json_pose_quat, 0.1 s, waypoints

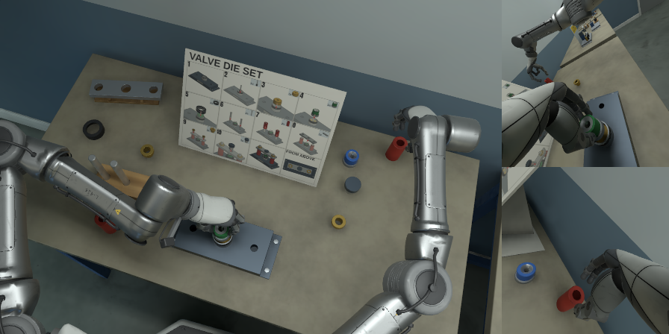R 825 -449 108, 0 0 -100, 90 44 0, 49, tips 13 18 134, 26 83 136, 7 83 136, -11 43 71. L 451 -49 118, 0 -1 -100, -34 94 -1, 29, tips 14 -25 134, 26 -70 136, 7 -71 135, -11 -47 60. Base. Camera 174 -203 1157, 40 11 -91, 26 -97 -1
{"right": {"position": [0.825, -0.449, 0.108], "rotation": [0.001, -0.527, -0.850, -0.001], "gripper": 0.049, "thumb": [0.013, 0.018, 0.134], "index": [0.026, 0.083, 0.136], "middle": [0.007, 0.083, 0.136], "ring": [-0.011, 0.043, 0.071]}, "left": {"position": [0.451, -0.049, 0.118], "rotation": [0.002, -0.170, 0.985, -0.005], "gripper": 0.029, "thumb": [0.014, -0.025, 0.134], "index": [0.026, -0.070, 0.136], "middle": [0.007, -0.071, 0.135], "ring": [-0.011, -0.047, 0.060]}, "base": [0.000, 0.000, 0.000]}

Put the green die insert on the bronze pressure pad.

{"right": {"rotation": [0.000, -0.523, -0.852, 0.000], "thumb": [0.014, 0.019, 0.134]}, "left": {"position": [0.452, -0.049, 0.101], "rotation": [-0.005, -0.174, 0.985, -0.003], "gripper": 0.015, "thumb": [0.013, -0.046, 0.128], "index": [0.024, -0.057, 0.132], "middle": [0.007, -0.063, 0.132]}, "base": [-0.001, -0.001, -0.001]}
